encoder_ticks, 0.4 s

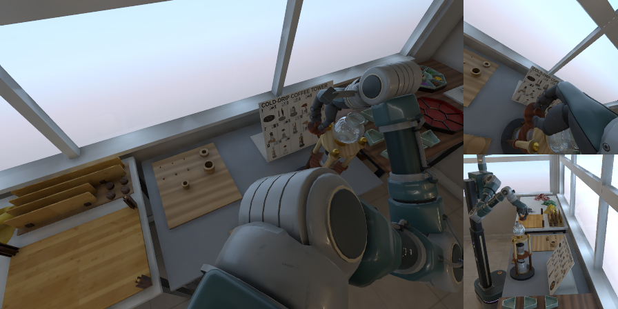R joints -50 21 97 125 65 -91 4, 70 -570 429, 0 0 -100, 66 -76 0, 13, tips 15 30 124, 24 59 126, 6 58 125, -10 42 56, -22 41 51. Torso joints 853. Base. Head -61 53. Camera 84 -71 846, 29 -53 -80, -88 -48 0
1475,2284,3157,3473,2786,1017,2093,13,15,30,124,24,59,126,6,58,125,-10,42,56,-22,41,51,853,0,0,2048,1350,2649

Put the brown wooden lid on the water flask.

1444,2357,3301,3299,2833,951,1971,0,16,44,120,22,51,123,6,51,122,-10,42,56,-21,41,52,853,0,0,2048,1351,2648
